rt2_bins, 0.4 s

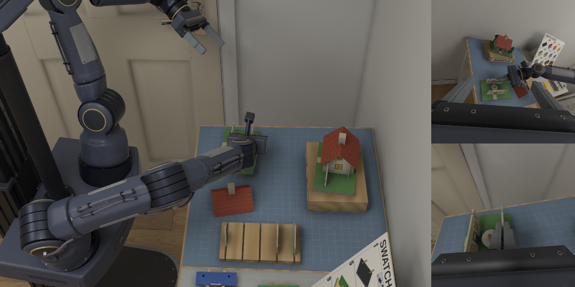R 471 311 860, -3 82 -57, 100 4 0, 2. L 333 433 1094, 76 -43 -48, -22 -87 43, 110. Base. Camera 697 -864 2136, -19 65 -74, 97 22 -6

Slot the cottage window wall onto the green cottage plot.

0 128 128 128 128 129 128 216 128 128 128 128 128 128 0 128 128 128
